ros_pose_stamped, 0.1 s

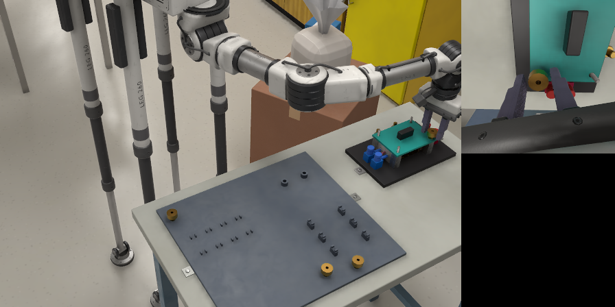R 780 302 77, 0 0 -100, -100 1 0, 33. Base. Camera 1258 -885 1038, -54 52 -66, 70 72 0
pose: {position: {x: 0.7797, y: 0.3018, z: 0.0771}, orientation: {x: -0.704, y: 0.710, z: -0.001, w: 0.001}}
gripper: {position: 0.0328}
base: {forward: 0.0000, left: 0.0000, turn_left: 0.000}

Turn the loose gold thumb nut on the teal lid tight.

pose: {position: {x: 0.7796, y: 0.3017, z: 0.0769}, orientation: {x: -0.862, y: 0.507, z: -0.001, w: 0.001}}
